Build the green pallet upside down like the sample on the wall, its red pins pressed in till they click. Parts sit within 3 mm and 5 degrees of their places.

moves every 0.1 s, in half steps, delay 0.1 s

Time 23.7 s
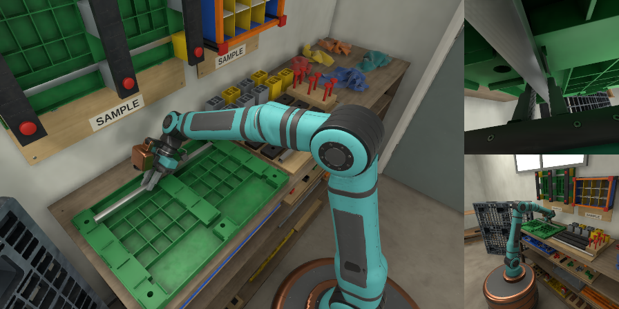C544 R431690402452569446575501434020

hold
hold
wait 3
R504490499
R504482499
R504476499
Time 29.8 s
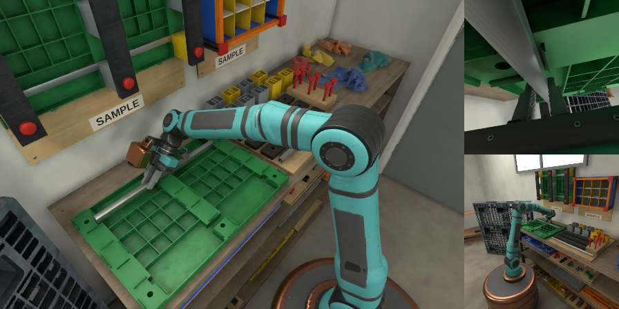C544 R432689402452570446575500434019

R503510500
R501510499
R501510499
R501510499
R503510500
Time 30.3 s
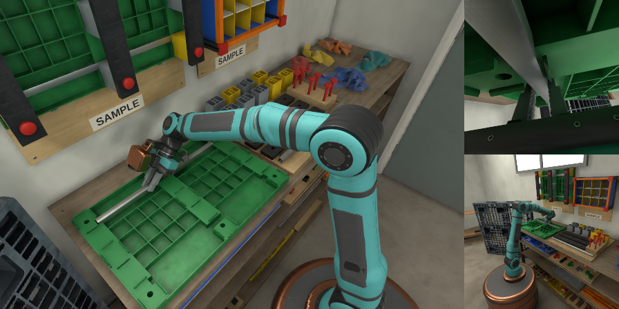C544 R432692402453571447575500434020

R503508500
hold
hold
hold
E500512
E500535
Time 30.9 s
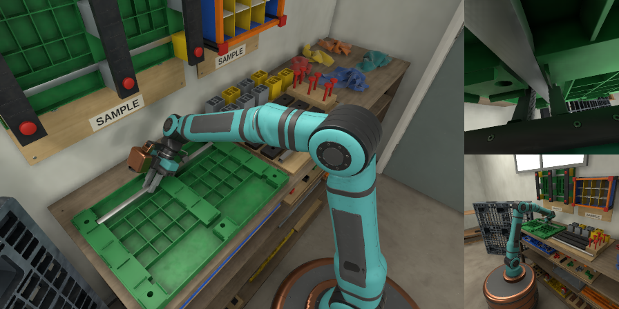C544 R432693402453571447575500434020

E500559
E500568
E500554
hold
hold
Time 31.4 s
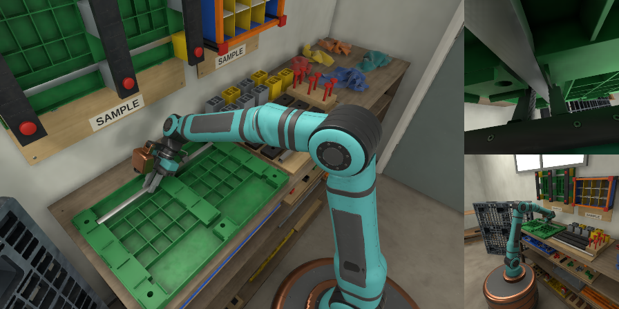C544 R432693402453571447575500434019

hold
hold
hold
hold
R503496500500500500500
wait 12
R503496500500500500510
R501496499500500500507
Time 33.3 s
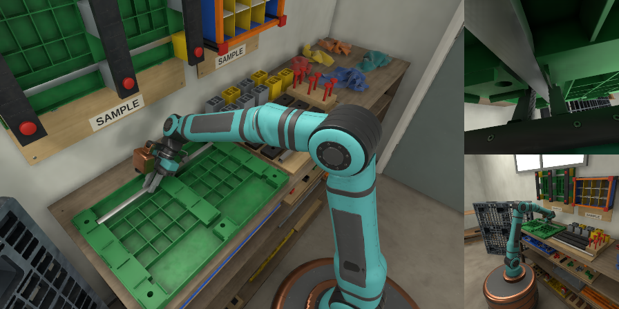C544 R432693402453571447575500434019

hold
R501498499
R503494500
R503480500
R503462500
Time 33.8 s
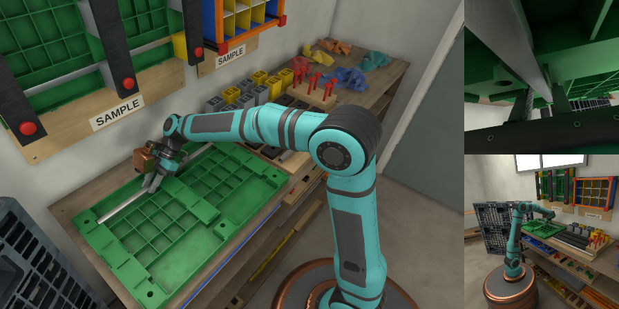C544 R432693402453571447575500434026

R506444500
R514436504
R539444516
R570458531
R603474547
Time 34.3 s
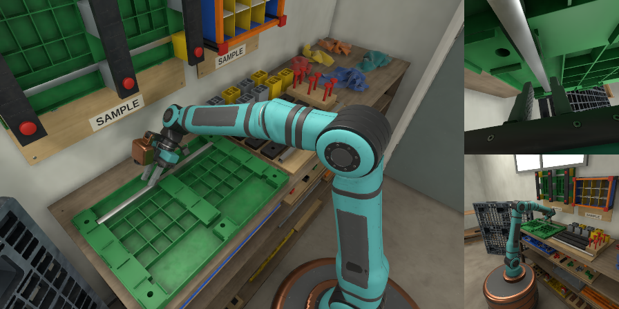C544 R434683403453571447575500434026

R626482557
R639490563
R646494565
R648496567
R648496567
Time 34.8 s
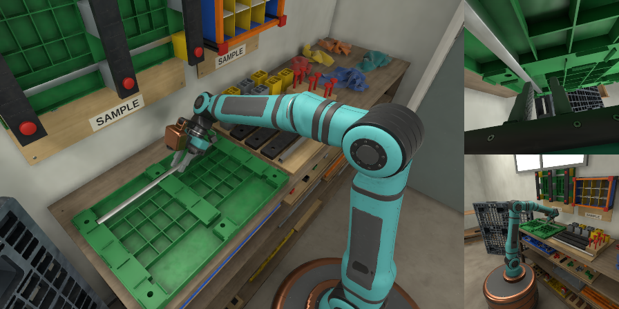C544 R460679415452570447575500434026

R648498567
R648500566
R648500567
R646502565
R646500565
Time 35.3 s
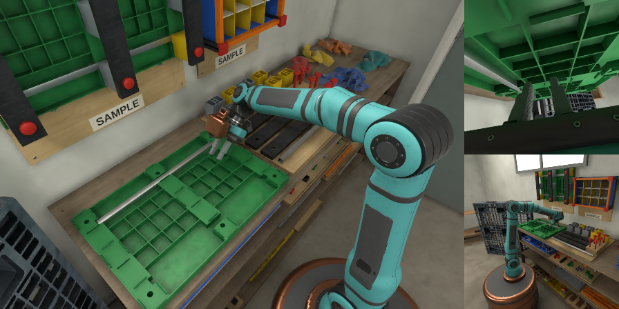C544 R492679430452570447575500433026

R646500565500500500500
R648500566
R646500568
R647500567
R647500567
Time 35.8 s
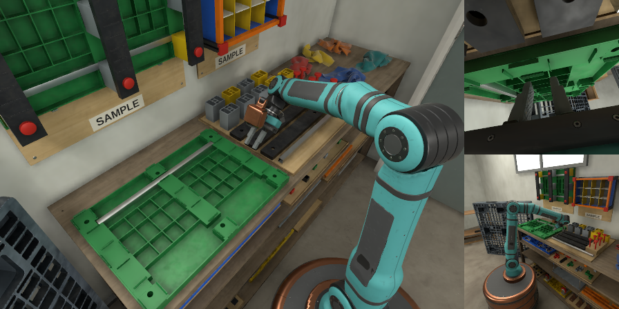C544 R524679445452569447574501433026

R647500567
R645500566
R645500566499498499500
R644500564
R634502560
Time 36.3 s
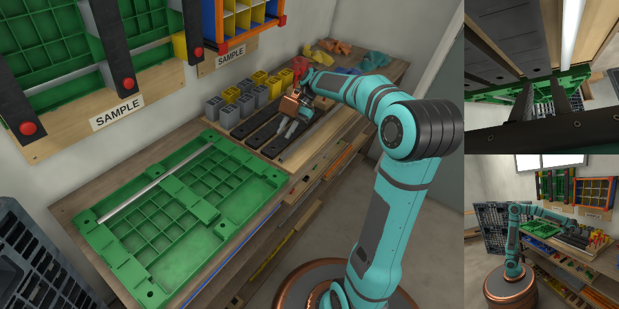C544 R555679460452569447574501433026

R616500552
R587500537
R558498526
R532498515
hold
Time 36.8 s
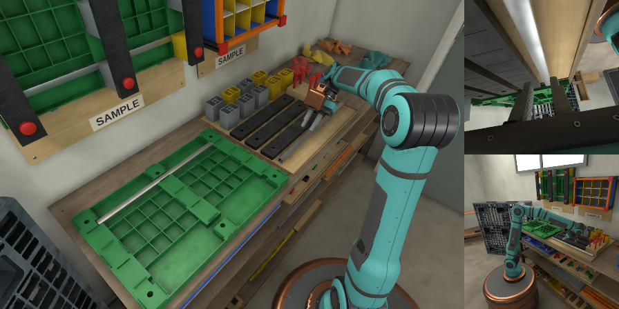C544 R578680470452569446575500434026

hold
hold
R500498497
hold
hold
R498498494
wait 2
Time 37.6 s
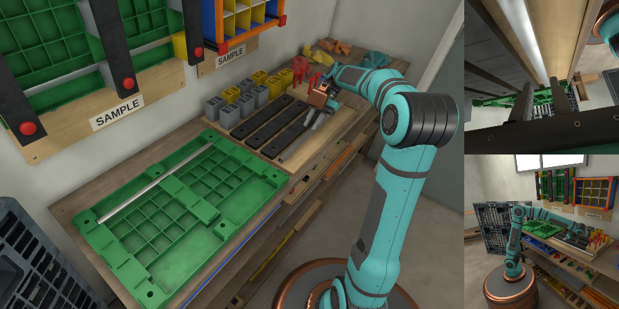C544 R580680471452569446575500434026

hold
R500498497
R500510497
R500524497
R500542500
R500552500
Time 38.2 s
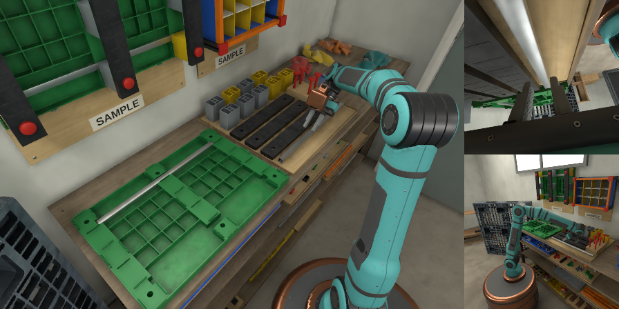C544 R580682471452569446575500434026

R500550500
R500540497
R500522497
hold
hold
